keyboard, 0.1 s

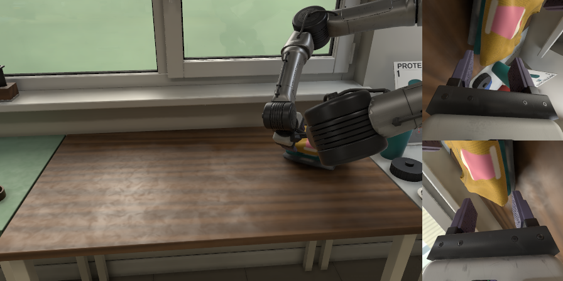R 250 474 932, 42 68 61, -39 74 -55, 60. L 346 474 884, 24 68 70, 21 -74 64, 60. Base. Camera 584, 0 46 89, 100 1 0

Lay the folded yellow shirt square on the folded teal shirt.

R> a3 r5 s4 k1 L> a1 r6 s4 k1 j1
